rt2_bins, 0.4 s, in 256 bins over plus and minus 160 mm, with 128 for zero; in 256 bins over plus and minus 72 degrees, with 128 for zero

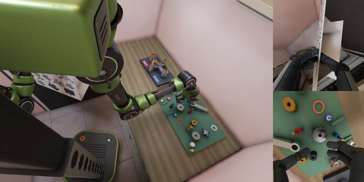R 273 -676 935, 0 0 -100, 2 100 0, 38, tips 0 -28 129, 12 27 131, -12 27 130. L 405 223 1072, -4 29 -96, 94 -32 -13, 0, tips 0 7 145, 12 -6 145, -12 -7 146. Base. Camera -175 -321 1671, 56 -4 -82, 5 -100 8

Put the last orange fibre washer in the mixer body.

0 68 138 106 128 128 127 177 128 128 128 128 128 128 128 128 128 128 128 128 128 128 128 255 128 128 128 128 128 128 128 128 128 128 128 128
